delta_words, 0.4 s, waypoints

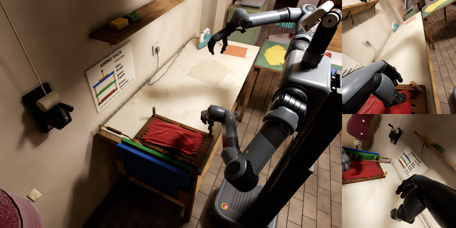R 282 625 1206, 0 100 0, -99 0 -12, 40, tips 17 19 124, 26 75 125, 6 75 125, -15 75 121. L 216 892 850, 2 100 1, 13 1 -99, 27, tips 17 -25 123, 25 -69 125, 6 -69 125, -13 -40 67. Base. Camera 1885, 0 69 73, 100 0 0

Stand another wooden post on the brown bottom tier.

R right 0 open 1t500500500i500500500r500500500 L left 138 up 3 near 87 tipnear 1 ccw 25 tipleft 1 open 1t500500500i500500500m500499500r500500500 B500500500
